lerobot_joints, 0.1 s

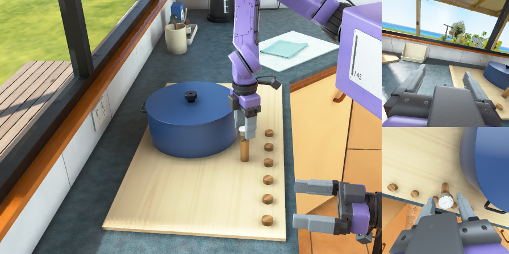R joints 131 34 43 119 -49 -69 79, 427 -143 120, 0 0 -100, 7 -100 0, 55. L joints 148 33 -23 130 -95 90 -25, 498 292 212, 86 -50 0, -50 -86 0, 94. Torso joints 831. Base. Camera 876 905 817, -23 -83 -51, -95 30 -6
{"right_j1.pos": 130.6, "right_j2.pos": 34.5, "right_j3.pos": 43.4, "right_j4.pos": 118.8, "right_j5.pos": -48.8, "right_j6.pos": -68.8, "right_j7.pos": 79.5, "right_grip.pos": 58, "left_j1.pos": 148.0, "left_j2.pos": 33.2, "left_j3.pos": -22.5, "left_j4.pos": 130.2, "left_j5.pos": -95.1, "left_j6.pos": 90.1, "left_j7.pos": -25.2, "left_grip.pos": 100, "t1.pos": 831.1, "forward.pos": 0.0, "left.pos": 0.0, "turn_left.pos": 0.0}

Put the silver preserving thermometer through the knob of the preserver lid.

{"right_j1.pos": 130.6, "right_j2.pos": 34.5, "right_j3.pos": 43.4, "right_j4.pos": 118.7, "right_j5.pos": -48.8, "right_j6.pos": -68.8, "right_j7.pos": 79.4, "right_grip.pos": 26, "left_j1.pos": 148.0, "left_j2.pos": 33.2, "left_j3.pos": -22.5, "left_j4.pos": 130.1, "left_j5.pos": -95.2, "left_j6.pos": 90.1, "left_j7.pos": -25.2, "left_grip.pos": 100, "t1.pos": 831.1, "forward.pos": 0.0, "left.pos": 0.0, "turn_left.pos": 0.0}
